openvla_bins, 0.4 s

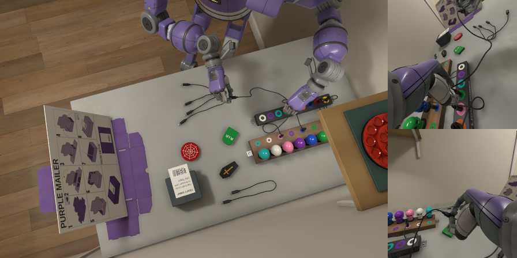R 141 -112 1091, 53 63 57, -28 76 -59, 0, tips 18 36 106, 20 56 108, 7 45 63, -10 43 56. L 392 -88 1164, 1 31 95, 74 -64 20, 15, tips 16 -25 124, 15 -67 125, 6 -43 74, -10 -40 66. Base. Camera 1181, 1 -23 -97

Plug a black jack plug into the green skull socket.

174 150 120 117 147 120 0 128 128 128 128 128 128 128 128 128 128 128 128 118 118 77 107 124 175 34 128 126 128 128 128 128 128 128 128 128 128 128 128 128 128
